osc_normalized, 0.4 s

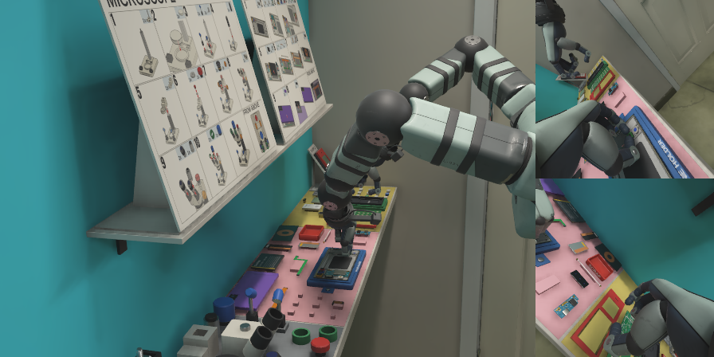R 471 -239 86, 0 1 -100, 100 1 0, 20, tips 14 16 91, 14 62 91, 5 36 62, -9 34 56. L 468 -37 13, 0 0 -100, -6 100 0, 1, tips 14 -28 91, 16 -46 92, 6 -38 53, -9 -36 47. Base. Camera 209 1266 591, 31 -91 -28, -95 -31 -5

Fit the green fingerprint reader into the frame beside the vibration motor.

[-0.002, 0.000, 0.001, 0.000, 0.000, 0.000, 0.50, 0.000, 0.000, 0.000, 0.000, 0.000, 0.000, 0.000, 0.000, 0.000, 0.000, 0.000, 0.000, -0.002, 0.001, 0.002, 0.000, 0.000, 0.000, 0.94, -0.009, 0.045, 0.018, -0.006, -0.041, 0.019, 0.000, 0.000, 0.000, 0.000, 0.000, 0.000, 0.000, 0.000, 0.000]
